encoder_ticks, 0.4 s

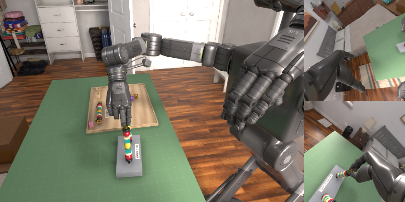R joints 97 47 -86 92 113 -66 -31, 490 -141 212, -1 0 -100, 27 96 -1, 0, tips 14 36 124, 22 51 126, 5 53 125, -10 40 58, -21 40 53. L joints 131 54 -76 113 98 -104 60, 363 218 439, 0 0 -100, -100 0 0, 96, tips 15 12 123, 21 -106 124, 4 -106 125, -13 -107 122, -28 -104 102. Torso joints 320. Base. Camera 665 437 643, -37 -78 -51, -91 43 0
3154,2578,1066,3098,3329,1301,1698,0,14,36,124,22,51,126,5,53,125,-10,40,58,-21,40,53,3537,2663,1179,3336,3162,865,2734,96,15,12,123,21,-106,124,4,-106,125,-13,-107,122,-28,-104,102,320,0,0,2048

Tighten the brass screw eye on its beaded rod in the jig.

3277,2605,926,3294,2971,1378,2455,0,19,58,115,20,38,120,5,43,119,-10,42,57,-21,41,51,3538,2663,1180,3334,3162,864,2733,96,15,12,123,21,-106,124,4,-106,125,-13,-107,122,-28,-104,102,320,0,0,2048
